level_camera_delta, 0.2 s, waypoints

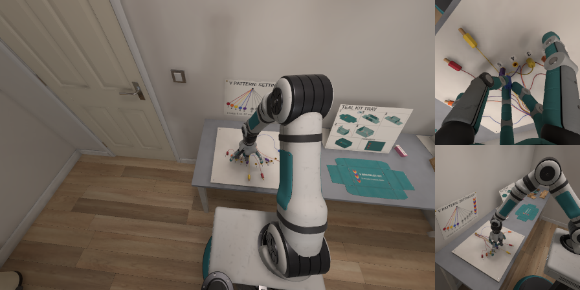R 174 812 500, 6 100 1, 11 -2 99, 8, tips 0 -11 146, 89 -29 145, 8 12 147, -8 7 146, -89 -29 145. Base. Camera 1703, 0 81 59, 100 0 0

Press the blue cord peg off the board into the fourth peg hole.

R485508505508507504499t500524483i500500499m485479483r516483484l501500500 B500500500
